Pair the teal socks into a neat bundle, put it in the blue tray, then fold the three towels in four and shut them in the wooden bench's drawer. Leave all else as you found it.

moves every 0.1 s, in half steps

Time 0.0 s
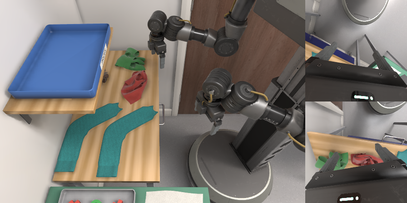C552 R498673457500600500537500407110e572631439 L544668361500600500537500407110e611630326

hold
E510497
E534489
E567477
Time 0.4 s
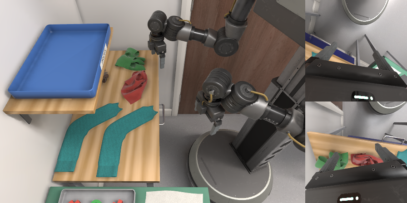C552 R498673457500600500537500407110e572631439 L544668361500600500537500407110e611630326

E600466
E624458
E633456
E624458
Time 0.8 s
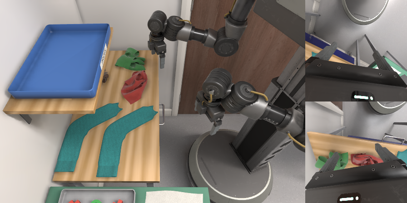C552 R498673457500600500537500407110e572631439 L544668361500600500537500407110e611630326

E601466
E565478
hold
hold
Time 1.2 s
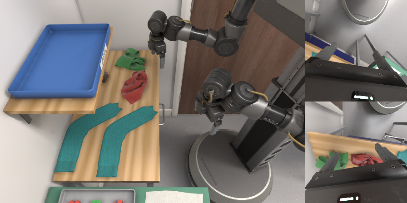C552 R498673457500600500537500407110e572631439 L544668361500600500537500407110e611630326

hold
hold
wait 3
E487499
E460497
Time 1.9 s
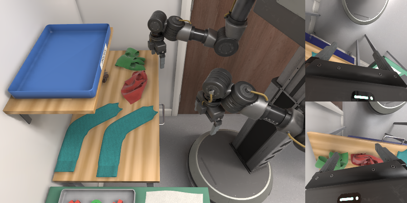C552 R498673457500600500537500407110e572631439 L544668361500600500537500407110e611630326

E425495
E394493
E378492
E379492
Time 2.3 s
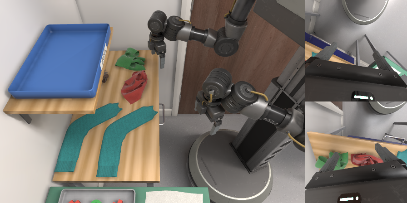C552 R498673457500600500537500407110e572631439 L544668361500600500537500407110e611630326

E398493
E431495
hold
hold
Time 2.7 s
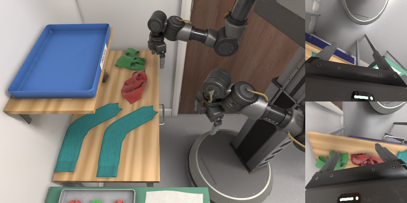C552 R498673457500600500537500407110e572631439 L544668361500600500537500407110e611630326

hold
hold
hold
hold
R498500492498500504495 L500500496500500500495
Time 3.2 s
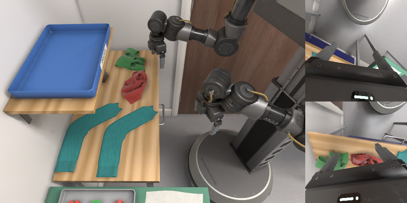C552 R498673457500600500537500407110e572631439 L544668361500600500537500407110e611630326

R494502484496500508490 L500500492500500502491
R488504470496500512500 L500502484
R484504458494500516495 L500502476498500504495
R484504448494500516500 L500502468
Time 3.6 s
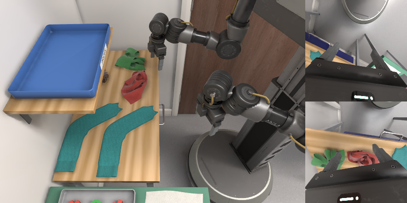C552 R496673453493600497537500407095e574632433 L544669358499600500537500407096e613630324

R484504444494500516495 L498502464498500504495
R488504442494500514500 L498504458
R492502444496500512495 L498504452498500504496
R498500440498500508500 L498504448
